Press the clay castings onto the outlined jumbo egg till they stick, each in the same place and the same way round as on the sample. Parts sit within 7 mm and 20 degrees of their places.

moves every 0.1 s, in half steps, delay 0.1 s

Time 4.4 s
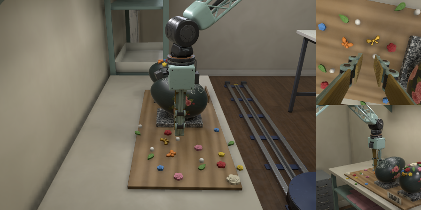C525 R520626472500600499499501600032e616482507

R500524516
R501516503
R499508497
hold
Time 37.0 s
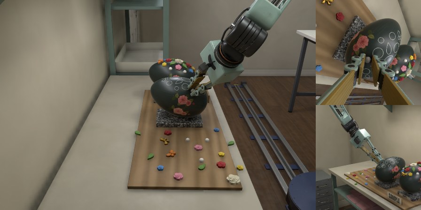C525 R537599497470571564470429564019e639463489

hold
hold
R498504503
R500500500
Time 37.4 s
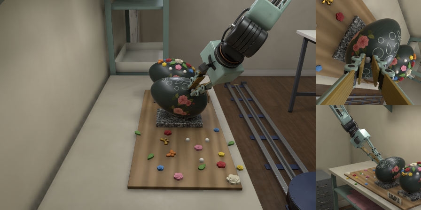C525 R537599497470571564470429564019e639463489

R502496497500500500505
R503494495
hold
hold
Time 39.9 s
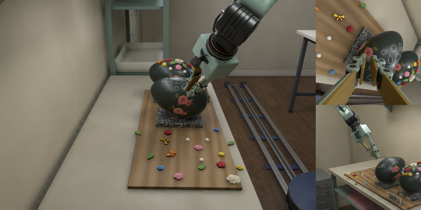C525 R527598483478581554466441574013e632471489

R416552477460498489500
R420554479460496489500
R421558481459498488500
R420562483459498488500
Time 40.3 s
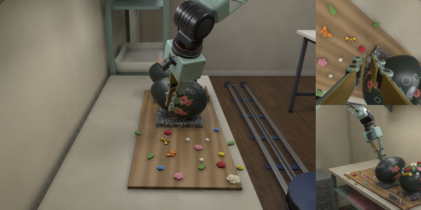C525 R510609478488594532460466585013e617486497

R420568483461498487500
R427574483467500490500
R439576485472500493500
R460574493480500498500
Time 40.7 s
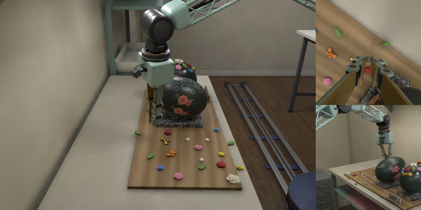C525 R494623474499600508459492591013e602512505

R477564496488500500500
R491546499494500503500
R497530501
R502514501
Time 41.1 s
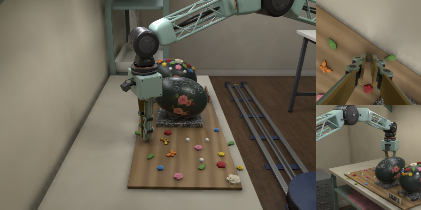C525 R490635473500600500458500591013e599519507

R500504500500500500513
hold
hold
hold
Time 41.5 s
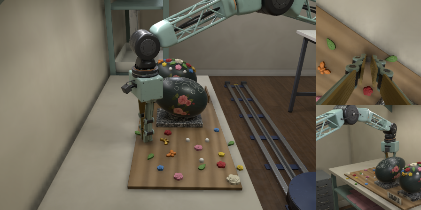C525 R490636473500600500458500591024e599519507

hold
hold
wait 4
R500484500
R500468500500498500505
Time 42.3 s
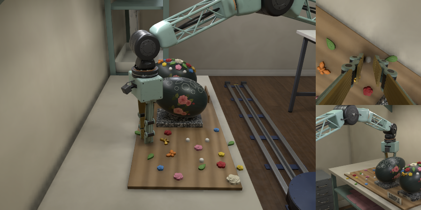C525 R490635473500600500458500591027e599518507

R500456500500488500500
R498462499500480500500
R500484500500486500500
R502508501
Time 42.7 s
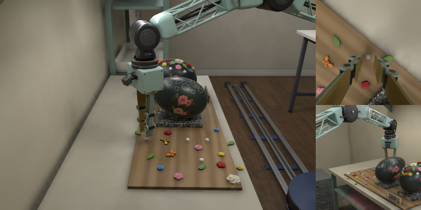C525 R490628473499600500449500586032e600515507

R500516500
hold
hold
R500500500
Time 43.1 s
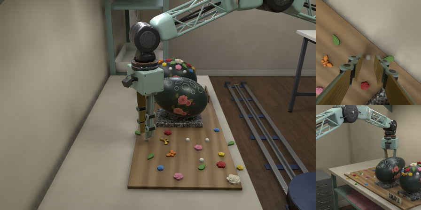C525 R490630473499600500450500586032e600516507

R500504500500500500494
R500512500
R498520499
R498524499
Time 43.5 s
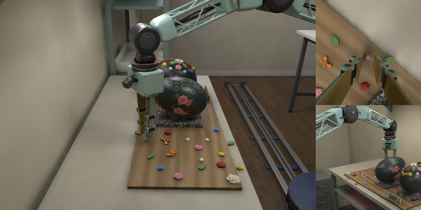C525 R490632473500600500450500586026e599517507

R498522499
R500516500
R500512500
hold
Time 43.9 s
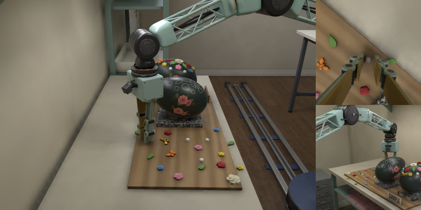C525 R490636473500600500450500586026e599519507

hold
hold
R500500500500500500485
R500500500
hold
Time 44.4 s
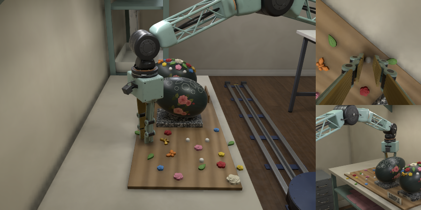C525 R490636473499600500450500586024e599519507

hold
hold
R500500500500500500495
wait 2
R500490500
R500472500
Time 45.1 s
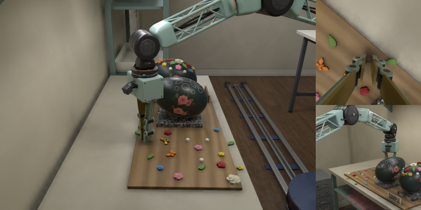C525 R490636473499600500450500586013e599518507

R508450502502500501500
R522430506508500502500
R542422511517502507500
R558428515524504510500
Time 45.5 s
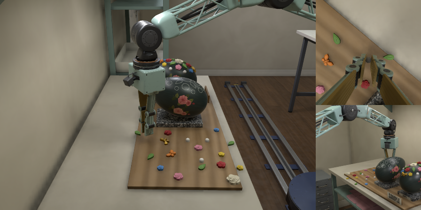C525 R493624474497600503450496586013e605503506

R568436519531504511500
R572440519534504513500
R574444520538506515500
R573448522539506513500
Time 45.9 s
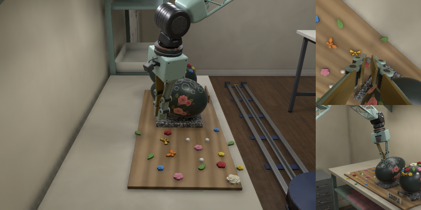C525 R507611478487597523454474585013e620480499

R571452521539506513500
R574452524539506513500
R577454526538506515500
R579456532535506516500
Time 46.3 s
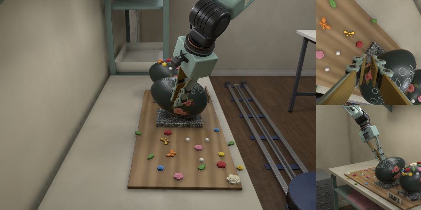C525 R523600483476586546462448577013e634467491

R573462538531506514500
R558478543525506508500
R536496542519506504500
R516510532
